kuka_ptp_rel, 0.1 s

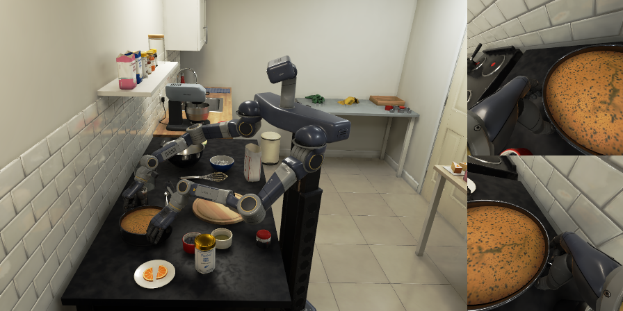R joints 49 71 -96 58 91 -38 -3, 640 -291 52, -3 20 -98, 99 16 1, 46, tips 12 5 124, 13 89 125, 6 44 74, -10 40 66, -21 39 59. L joints -2 59 -74 60 21 -69 85, 603 -73 51, 4 -19 -98, -97 -25 1, 69, tips 11 -5 124, 19 -89 125, 4 -88 125, -12 -89 122, -28 -91 109. Torso joints 697. Base. Camera 971 1124 948, -47 -79 -40, -86 51 3

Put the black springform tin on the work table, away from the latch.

R: PTP_REL {A1 -0.05, A2 0.00, A3 0.08, A4 -0.13, A5 0.07, A6 -0.07, A7 -0.13}
R: GRIP(45.7)
R: SET_thumb({thumb_x 1.2, thumb_y -0.1, thumb_z -0.3})
L: PTP_REL {A1 0.09, A2 -0.07, A3 0.08, A4 0.11, A5 0.12, A6 0.03, A7 -0.04}
L: GRIP(68.1)
